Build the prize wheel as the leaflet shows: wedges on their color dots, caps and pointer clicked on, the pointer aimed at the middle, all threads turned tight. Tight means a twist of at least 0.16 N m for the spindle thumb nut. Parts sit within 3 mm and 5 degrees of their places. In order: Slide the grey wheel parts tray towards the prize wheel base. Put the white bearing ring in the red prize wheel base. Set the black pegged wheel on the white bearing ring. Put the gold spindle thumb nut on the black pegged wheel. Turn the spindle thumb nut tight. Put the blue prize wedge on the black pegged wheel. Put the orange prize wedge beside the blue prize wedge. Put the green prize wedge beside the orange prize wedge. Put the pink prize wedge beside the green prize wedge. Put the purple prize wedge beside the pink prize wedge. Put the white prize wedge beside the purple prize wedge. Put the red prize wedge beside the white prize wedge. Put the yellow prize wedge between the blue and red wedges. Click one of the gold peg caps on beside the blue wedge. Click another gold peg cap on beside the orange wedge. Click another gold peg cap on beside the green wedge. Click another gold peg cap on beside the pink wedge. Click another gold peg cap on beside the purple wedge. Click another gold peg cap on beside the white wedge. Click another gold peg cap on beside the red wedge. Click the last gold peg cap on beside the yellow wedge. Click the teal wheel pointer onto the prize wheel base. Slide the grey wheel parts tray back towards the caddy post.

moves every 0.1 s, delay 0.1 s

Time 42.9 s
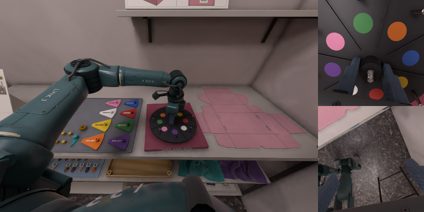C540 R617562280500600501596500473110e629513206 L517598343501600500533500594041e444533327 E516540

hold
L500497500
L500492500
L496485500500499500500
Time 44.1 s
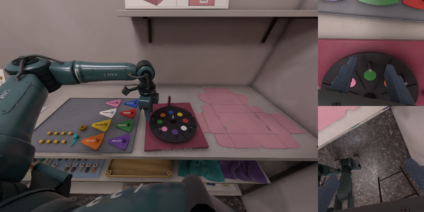C540 R617562280500600501596500473110e629513206 L485589341501600501514499599046e416529321 E516540

L437503497499489500500
L437503497500489500500
L436503497500489501500
L437503497500489501500
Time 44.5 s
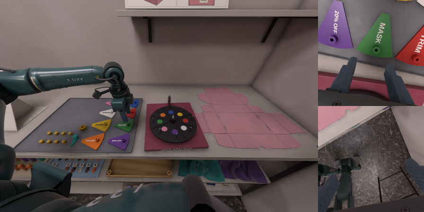C540 R617562280500600501596500473110e629513206 L458590339501600500498500600046e394531307 E516540

L438504497499489501500
L437505497499488501500
L436506497500488501500
L440507497500489500500
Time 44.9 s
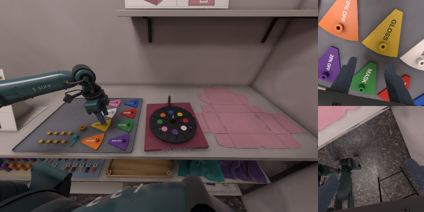C540 R617562280500600501596500473110e629513206 L432592338500600500481500598046e379536289 E516540

L446507498500491500500
L455508499500492501500
L463509498500494501500
L474508498500495500500
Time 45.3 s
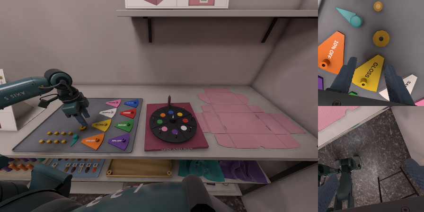C540 R617562280500600501596500473110e629513206 L410595337500600500468500595046e372539274 E516540

L483508499
L492506500
L497503500500499501500
hold
